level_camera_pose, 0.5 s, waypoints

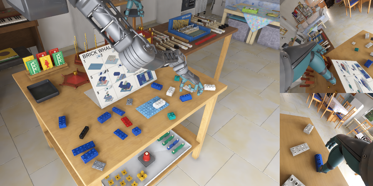R 278 689 882, -1 100 -1, 97 1 -25, 80, tips 15 -1 124, 23 94 125, 6 94 125, -10 40 66. L -31 369 1134, 0 100 0, -76 0 -65, 96, tips 15 12 123, 21 -106 124, 4 -106 125, -13 -107 122. Base. Camera 747, 0 62 78, 100 0 0
R569672470499600499597501475080t500500500i500500500m500500500r500500500 L492592533500600500424500435096t500500500i500500500m500500500r500500500 B500500500

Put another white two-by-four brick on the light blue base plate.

R583673475499600500600501491080m500500501
